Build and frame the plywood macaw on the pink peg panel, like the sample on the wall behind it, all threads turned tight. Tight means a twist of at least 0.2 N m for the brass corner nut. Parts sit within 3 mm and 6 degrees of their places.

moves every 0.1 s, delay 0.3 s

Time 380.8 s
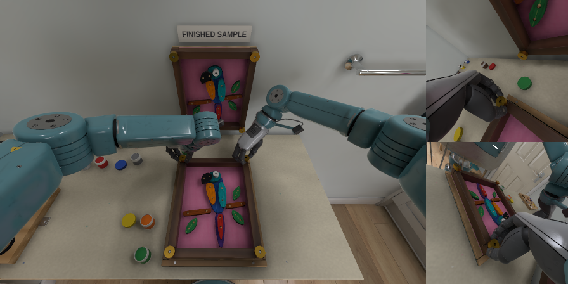C549 R530623341501600501409501459018t515530624i523563624m506563625e586558299 L475623341500600500586500450018t515470624i524436625m506438625e433559302 E500549

R500500500500539501500i499492498e519484491 L500500500500539500500m500507497e469487492
R500500500500536501500 L501499499500535499500t500489497i499507498m500504498
R500500499500535501500e509498494 L501499499499534499500
R500500499499535501500 L501500499499535500500m500505498
R500500500500536501500 L501500499500536500500t500487497i498508498m500507498e480488491
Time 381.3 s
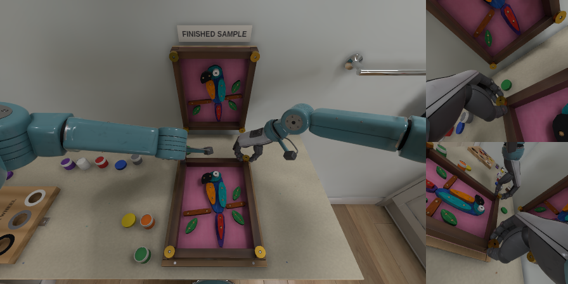C549 R530622341501600500408501539017t515530624i524563625m506563625e605553290 L475622341500600500521501402017t516469624i524436625m506439625e414551299 E500549

R500500500500540500500 L501500499500539499500t500486496i498509498m500508497
R500500500500546500500 L501500498499545499500t501484495i498510497
R500500501500544500500 L501500498499542499500e498473500
R501500501500534500500 L501500498499532499500t501485495
R501499500500525500500 L501500498499524500500i499510497
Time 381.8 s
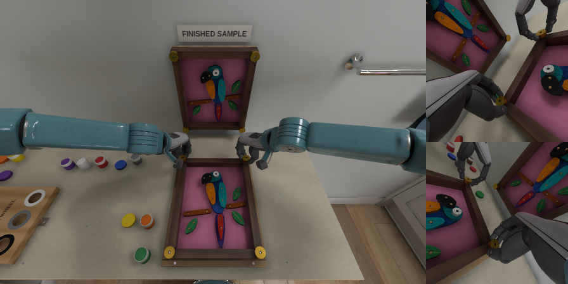C549 R530622341500600500452500588017t514530624i524562625m506563626e607556288 L475622341500600500455500411017t515469624i523436625m506438625e402545294 E500549

R501500500500522499500t502515495i499494498 L501500499500521500500e510486505
R501500500500520499500t502510497i499496498m500494497 L501500499500520500500e501504501
R500500500500519499500 L501500499500519500500e492522496
R500500500500519500500t501511497 L501500498499519500500
R500499500500521500500t501512497i499495499 L501500498499521500500e493535494
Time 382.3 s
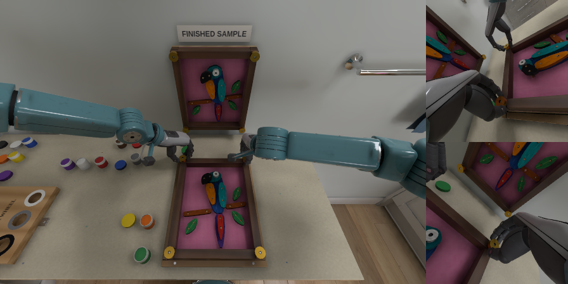C549 R530622341500600500504500600017t515530624i524562625m506562625e599563291 L475622341500600501416500446017t514469624i524436625m506438625e405533296 E500549

R500499500500530500500e475504510 L501500498499530501500e502539497
R500500500500539499500 L500500498499540500500
R500500500500546499500e459510510 L500500498499547500500
R500500499500550500500t501513497m500493498e458505510 L500500498499550500500
R500499499500536500500 L501499497499537500500
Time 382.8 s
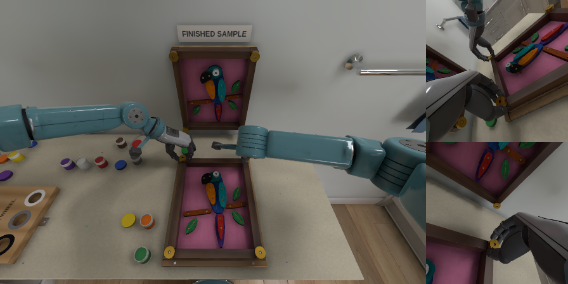C549 R530623341499600500547500588018t515530624i524563625m506563625e590567294 L475622341499600501401500487017t514469624i524436625m506438625e402548294 E500549

R500499499500515499500t501515495i499494498m500492497
Rt501514496 L500499497499504500500
Rt501511497i499495499m500493498
Rt501513496i499494498m499492497
Rt501511497i499495499m499493497
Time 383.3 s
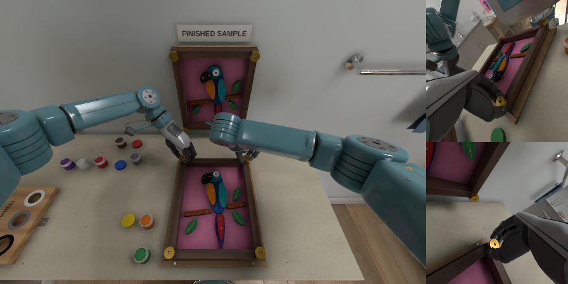C549 R530622341500600500588500548018t515530624i524563625m507563626e573569298 L475622341501600501410500544017t514470624i524437625m506438625e416555299 E500549

Lt503483495
Rt501506498i499497499m500496498 Lt502490497i499505498m500505498
Rt500501500i500499500m500499500 Lt500498500i500501500m500501500
Rt500499500i500501500m500501500 Lt500501500i500499500m500499500
Rt500499500i500502500m500502500 Lt500501500i500498500m500498500
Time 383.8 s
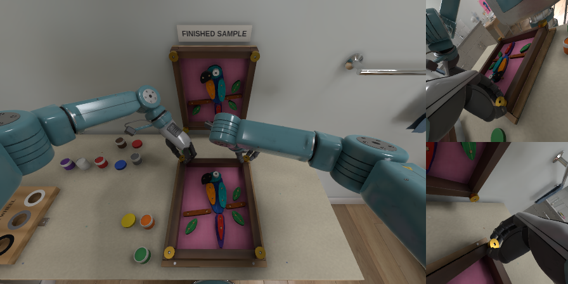C549 R530622341500600500588500548018t515530624i524563625m506563625e573569298 L475622341501600500410501544017t514470624i524437625m506438625e417555299 E500549

Rt500499500i500502500m500502500 Lt500501500i500497500m500498500
Rt500498500i500503500m500503500 Lt501501500i500497500m500497500
Rt500496500i500505500m500505500 Lt501503499i500497500m500496499
Ri500504500 Lt501503499m500497500
Ri499502500
Lt501500500i500499500m500498500
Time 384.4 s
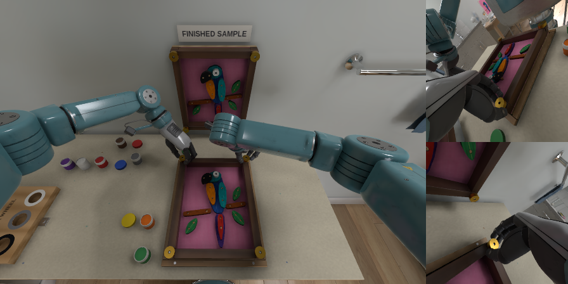C549 R530622341500600500588500548023t515528624i524566625m506566626e573569298 L475622341501600500410501545024t513473624i524434625m506435625e416555299 E500549

R500500500500492500500e508489503 L500500500500491500500t501500501i500499500
R500500501500472500500e524479503 L500501500500471501500m501499500
R501500500500456500500 L499500500500456501500
R501500499500454501500 L500499500500454500500e466484486
R500500499500458501500 L501500500501458500500e478474492
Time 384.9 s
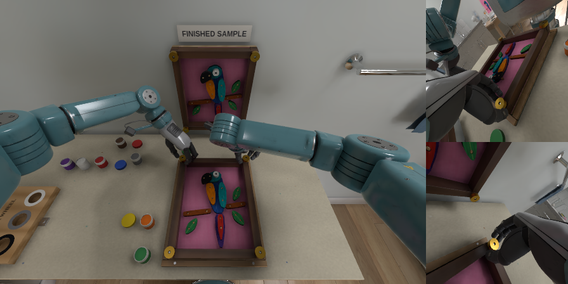C549 R530622341500600500586500552030t515524624i524570625m506570626e574567298 L475622341501600500408501540029t514476624i524432625m506431625e415555299 E500549

R500500500500464500500 L500500500500464499500
R500500500500470500500 L500499499500469499500
R500500500500473500500 L500500499499472499500e496485499
R501500500500472500500 L501500499499472499500e494503496
R500500500500471500500 L500501500500470500500
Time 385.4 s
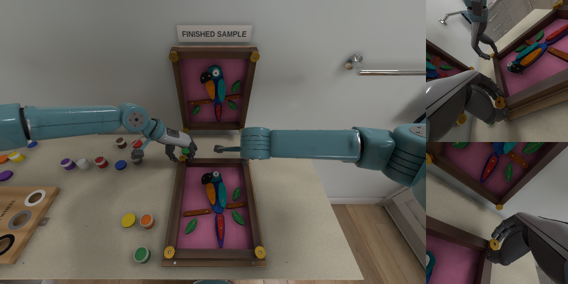C549 R530623341500600500527500596031t515524624i523570625m506570626e592560296 L475623341499600500405499468030t515476624i524431625m507431625e401546294 E500549

R500499501499466501500 L500500501500464500500e496526494
R500501500499458500500 L500500502501457500500
R500500500500455500500 L499499502501454500500
R500500500500458501500 L500498502501457500500
R501499501499463501500 L500499501500463500500
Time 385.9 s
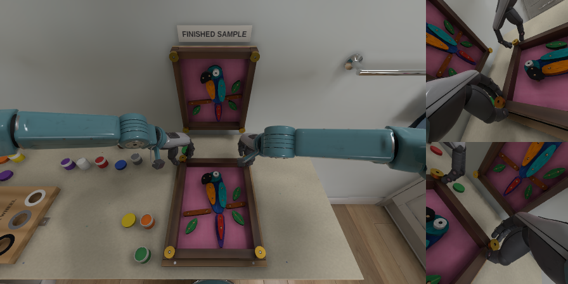C549 R530623341501600500473500596031t515524624i523570625m506570626e603555291 L475623340500600499436499423030t515476624i524431625m507431625e399548292 E500549

R500499501500468500500 L501500500500467500500e522509510
R499499501501470500500 L500501500500469501500
R500500501500468500500e494520501 L500501500500468501500
R500500500499465500500 L500501500500466500500e528508509
R500501498499460500500 L501500500500461500500e533506511
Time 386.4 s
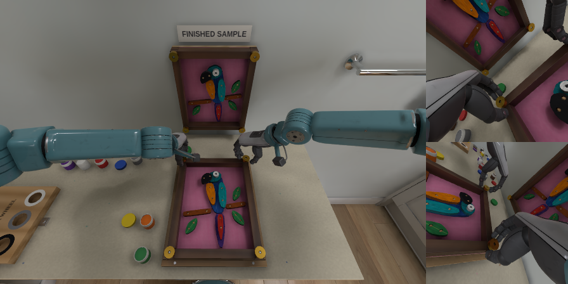C549 R530623341501600500416501555031t515524624i523570625m506570626e605546291 L475622341501600500504500400030t515476624i524431625m507431625e407558294 E500549

R499500499500453501500 L500500501500454501500
R499500500500447501500 L500501500500448501500e544505509
R499500500500445500500 L500501499499446501500e545492510
R499499499500456500500 L500498500500458501500e534489508
R500500499500478500500 L500499500500479500500
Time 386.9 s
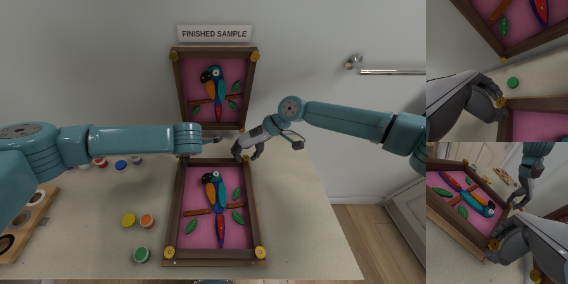C549 R530622341501600500400501490031t515524624i523570625m506570626e597555294 L475622341501600500566499425030t515476624i524431625m507431625e423562299 E500549

R501500500 L500500500501494500500
R500500500501499499500
hold
Rt500506500i500495500m500494499 Lt500494500i500504500m500505500
L500500500
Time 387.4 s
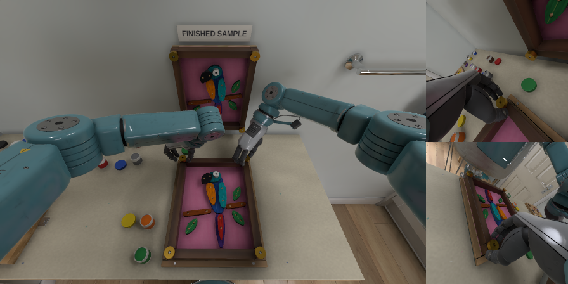C549 R530622341499600499423499436031t515524624i523570625m506570626e581557301 L475622341500600500597500475030t515476624i524431625m507431625e437560302 E500549

Ri500495500m500494500 Lt500494500i500504500m500505500
Rt500499500i500495500m500495500 Lt501500500i500504500m500505500
R500500500t500504499i500499500m500499500 Lt500501500i500504500
Rt501512497i500497499m500497498 Lt501492498i500502500m500502499
Rt502519495i499494498m500495497 Lt501483495i499504498m499504497
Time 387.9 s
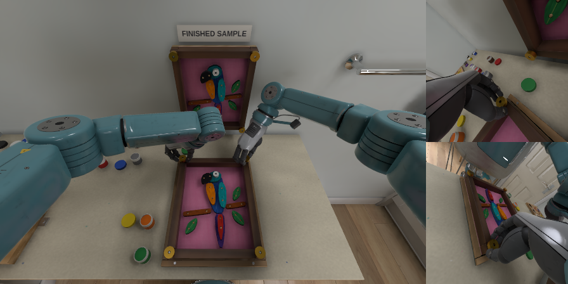C549 R530622341500600500423500436022t515528625i523565625m506564625e580557301 L475622341500600500597500474022t515472625i524435625m507436625e437560302 E500549

Rt502518495i499493498m500494497 Lt502478493i499506497m499506496
R499500500500512500500t502518495i499492498m500492497 L500500500500512500500t502481494m499507497
R500500500500533500500i499492497 L499499501500533500500i499508498m500508497
R500500500500549500500t501515496i499493498m500493498e550497481 L499499501500548500500e464484499
R500500500500553500500m500494498 L499499501500553500500
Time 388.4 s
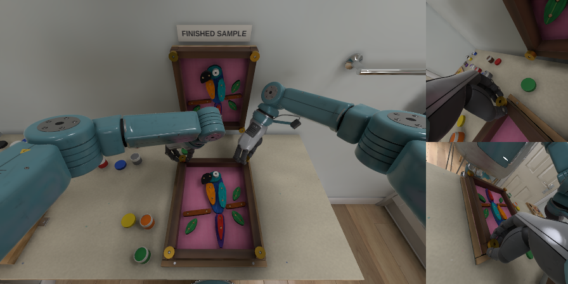C549 R530622341500600500423500436018t515530624i524563625m506563625e580557301 L475622340500600500597500474018t515470624i524436625m506437625e437560302 E500549

R500500500500550500500t502516495m500493497 L499499500500550500500e460482494
R500500500500543501500 L500499500500543500500
R500500500500537501500t503515495 L500500500500537499500
R500500500500534501500 L500499500500534499500e473489491
R500500499500533501500 L500499500500533500500
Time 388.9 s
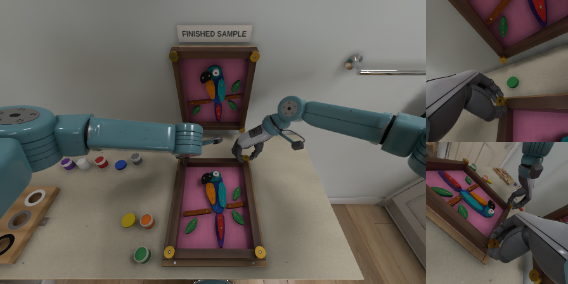C549 R530622341501600500400501508017t514531624i524562625m506563625e601554293 L475622341500600500551500414018t515470624i524436625m506438625e420554301 E500549

R500500499500534501500 L501500500500534500500
R499500499499536500500t503516495 L501499500500536499500e479488490
R499500500499540500500i498492497 L501500500499539499500
R499500500500545500500m499491497 L501500499499544500500t500483495
R499500500501543500500 L501500498500542500500e498474500
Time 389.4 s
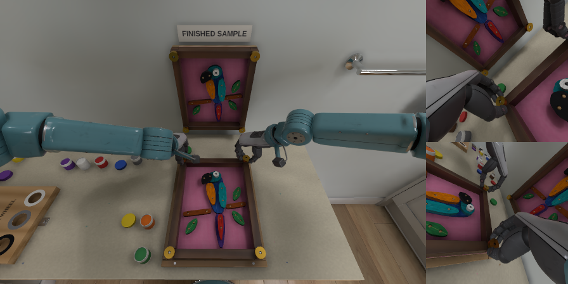C549 R530622341500600500424500565017t514531624i524562625m506563625e607548290 L475622341500600500489500401018t516469624i524436625m506437625e406548296 E500549

R500500501501534500500t504517495 L501500498500533499500
R500499501500526500500 L501500498499525499500
R500500500500522500500 L501500499499521500500e511484506
R500500500500521499500 L501500500500520500500e501504501
R500500500500520499500 L501500499500519500500e491523496
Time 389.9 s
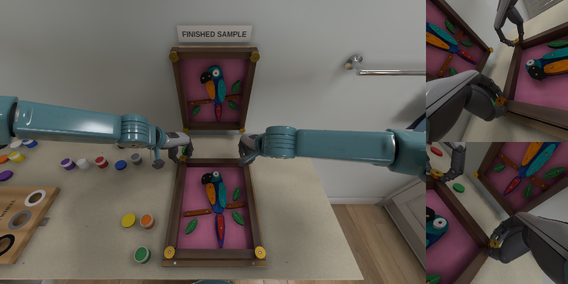C549 R530623341500600500484500599017t515531624i524562625m506562625e602558291 L475623341500600500428500431017t514469624i524436625m506436625e402537295 E500549

R500500500499520499500 L501499499500519500500
R500500500499522500500 L501500499500522500500e494534494
R500500500499530500500 L501500499500531501500t504483495e503539497
R500500500500539499500 L500500498500540500500
R500500501500547499500e459513510 L500500498500547500500
